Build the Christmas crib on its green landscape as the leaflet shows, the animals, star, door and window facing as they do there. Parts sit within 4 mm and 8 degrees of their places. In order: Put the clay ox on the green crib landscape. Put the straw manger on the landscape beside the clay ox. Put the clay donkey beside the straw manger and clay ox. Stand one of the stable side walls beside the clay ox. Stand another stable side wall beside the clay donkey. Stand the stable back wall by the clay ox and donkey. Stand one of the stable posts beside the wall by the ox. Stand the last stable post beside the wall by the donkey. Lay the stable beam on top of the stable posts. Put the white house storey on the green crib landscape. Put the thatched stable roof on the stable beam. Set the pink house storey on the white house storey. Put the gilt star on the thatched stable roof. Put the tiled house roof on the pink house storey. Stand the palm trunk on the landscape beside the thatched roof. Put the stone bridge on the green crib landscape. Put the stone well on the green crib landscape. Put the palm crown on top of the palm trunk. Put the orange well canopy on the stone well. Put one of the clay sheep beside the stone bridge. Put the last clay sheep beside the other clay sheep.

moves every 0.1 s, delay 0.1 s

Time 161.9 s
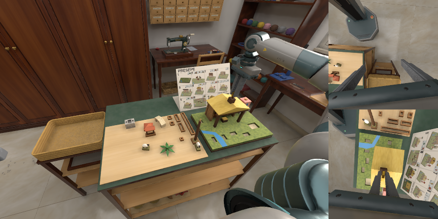C542 R597605399500600500474500597015e638550326 L384577284500600500411500454128e342530214 E473541

hold
R500486499
R498474499500501500500e495491504
R490462498500504500500
R480460496500508499500
R465471495500514499500
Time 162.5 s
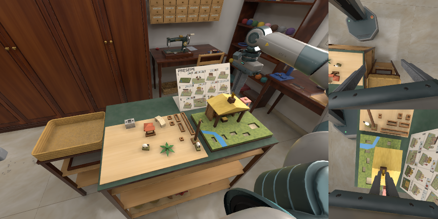C542 R596596399500600500477500597015e636547328 L384577284500600500411500454128e342530214 E473541

R452485494500519500540
R445495493500522500540
R442498493500523500540
R442499493500524500517
R441499492500524501500e474490524
